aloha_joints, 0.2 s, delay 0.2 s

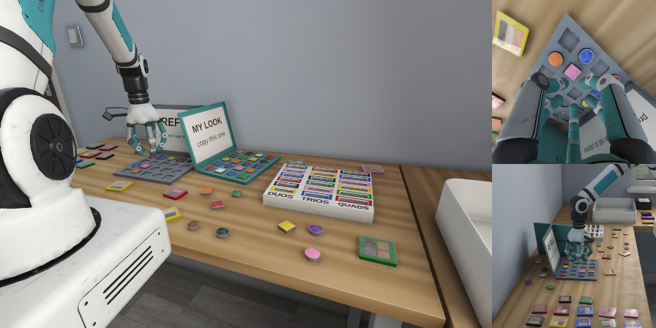R joints -28 31 96 0 52 44, 560 264 71, 1 1 -100, 96 -29 0, 40, tips 0 -28 147, 26 -9 147, 16 23 147, -17 23 147, -26 -8 146. Torso joints 531. Base. Camera -74 -318 333, 86 33 -38, 34 -94 -4
[-0.483, 0.549, 1.676, 0.004, 0.906, 0.775, 0.25, 0.000, -0.028, 0.147, 0.026, -0.009, 0.147, 0.016, 0.023, 0.147, -0.017, 0.023, 0.147, -0.026, -0.008, 0.146, 0.531, 0.000, 0.000, 0.000]

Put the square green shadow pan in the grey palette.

[-0.440, 0.522, 1.641, 0.001, 0.972, 1.044, 0.25, 0.000, -0.028, 0.146, 0.026, -0.009, 0.147, 0.016, 0.022, 0.147, -0.017, 0.023, 0.146, -0.027, -0.008, 0.146, 0.531, 0.000, 0.000, 0.000]
